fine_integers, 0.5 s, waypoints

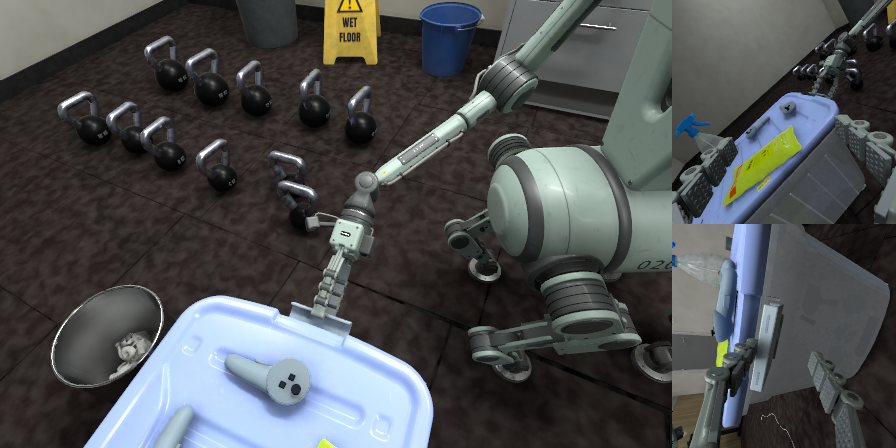R 609 169 367, 33 85 -40, -15 -37 -92, 67. L 376 506 557, 76 -63 -16, -63 -65 -43, 116. Camera 546 476 967, 6 -65 -76, -100 -2 -6
60930,16932,36676,-19524,3693,-2412,6680,37622,50619,55678,19146,-12345,19282,11600

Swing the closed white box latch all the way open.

60696,16473,37579,-19864,3747,-2349,10691,37634,50623,55624,19150,-12338,19277,11600
